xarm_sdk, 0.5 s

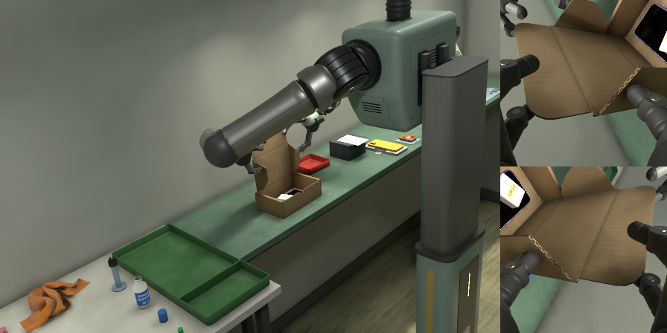R 579 -88 1065, 19 86 -47, 31 40 86, 126, tips 0 -52 145, 23 47 147, 0 103 128, -23 48 146. L 576 87 1068, 19 -87 -46, -32 39 -86, 126, tips 0 52 145, 23 -48 147, 0 -103 128, -23 -48 147. Base. Camera -737 1266 1798, 69 -60 -40, -69 -72 -11
right.set_servo_cartesian([578.7, -87.9, 1064.6, 118.5, -11.4, 161.8])
right.set_gripper_position(850)
right.move_thumb(0.0, -52.2, 144.7)
right.move_index(23.0, 47.5, 146.6)
right.move_middle(0.0, 103.5, 128.1)
right.move_ring(-23.0, 47.6, 146.5)
left.set_servo_cartesian([575.9, 86.9, 1067.8, -118.0, -11.5, -161.4])
left.set_gripper_position(850)
left.move_thumb(0.0, 51.7, 145.1)
left.move_index(23.0, -48.0, 146.8)
left.move_middle(0.0, -103.3, 128.3)
left.move_ring(-23.0, -48.1, 146.8)
base.move(0.0, 0.0, 0.0)

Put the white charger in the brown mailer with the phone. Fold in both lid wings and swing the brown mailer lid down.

right.set_servo_cartesian([576.4, -86.3, 1066.7, 116.8, -10.0, 163.3])
right.move_thumb(0.0, -50.7, 144.8)
right.move_index(23.0, 47.5, 146.2)
right.move_middle(0.0, 103.2, 128.5)
right.move_ring(-23.0, 47.9, 146.5)
left.set_servo_cartesian([574.1, 85.7, 1070.2, -116.1, -9.5, -162.9])
left.set_gripper_position(849)
left.move_thumb(0.0, 49.2, 145.2)
left.move_index(23.0, -48.3, 146.8)
left.move_middle(0.0, -103.7, 128.8)
left.move_ring(-23.0, -48.4, 146.8)
base.move(0.0, 0.2, 0.0)
